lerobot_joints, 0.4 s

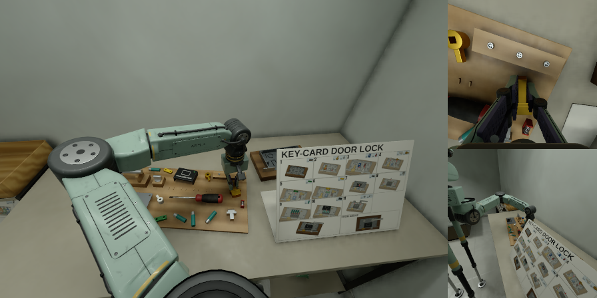R joints -46 101 95 117 -98 -80 -77, 655 -89 793, 0 0 -100, 14 -99 0, 13. Torso joints 611. Base. Camera 239 -9 1348, 74 -8 -66, -10 -99 0
{"j1.pos": -46.2, "j2.pos": 100.9, "j3.pos": 95.4, "j4.pos": 116.7, "j5.pos": -97.5, "j6.pos": -80.4, "j7.pos": -77.2, "grip.pos": 10, "t1.pos": 611.3, "forward.pos": 0.0, "left.pos": 0.0, "turn_left.pos": 0.0}

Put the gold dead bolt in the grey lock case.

{"j1.pos": -45.8, "j2.pos": 102.2, "j3.pos": 92.8, "j4.pos": 115.6, "j5.pos": -99.9, "j6.pos": -82.3, "j7.pos": -76.7, "grip.pos": 0, "t1.pos": 611.4, "forward.pos": 0.0, "left.pos": 0.2, "turn_left.pos": 0.0}
